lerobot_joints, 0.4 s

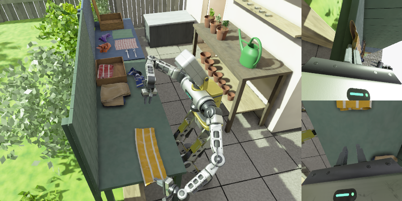R joints 108 51 -93 126 96 -90 -15, 375 -171 975, 18 0 -98, 98 -1 18, 26. L joints 33 59 -44 54 154 -68 -29, 514 379 808, 51 -82 -26, -5 -33 94, 3. Torso joints 347. Base. Camera 747 1034 2112, -24 -71 -66, -94 34 -3
{"right_j1.pos": 108.1, "right_j2.pos": 51.4, "right_j3.pos": -93.0, "right_j4.pos": 125.6, "right_j5.pos": 95.9, "right_j6.pos": -89.6, "right_j7.pos": -15.4, "right_grip.pos": 24, "left_j1.pos": 32.7, "left_j2.pos": 58.9, "left_j3.pos": -44.3, "left_j4.pos": 53.8, "left_j5.pos": 154.2, "left_j6.pos": -67.6, "left_j7.pos": -28.9, "left_grip.pos": 2, "t1.pos": 347.1, "forward.pos": 0.0, "left.pos": 0.0, "turn_left.pos": 0.0}

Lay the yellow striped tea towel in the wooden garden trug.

{"right_j1.pos": 108.1, "right_j2.pos": 51.4, "right_j3.pos": -93.1, "right_j4.pos": 125.6, "right_j5.pos": 95.8, "right_j6.pos": -89.6, "right_j7.pos": -15.4, "right_grip.pos": 24, "left_j1.pos": 28.7, "left_j2.pos": 61.6, "left_j3.pos": -37.6, "left_j4.pos": 62.5, "left_j5.pos": 148.0, "left_j6.pos": -63.2, "left_j7.pos": -23.9, "left_grip.pos": 1, "t1.pos": 347.4, "forward.pos": 0.0, "left.pos": 0.0, "turn_left.pos": 0.0}
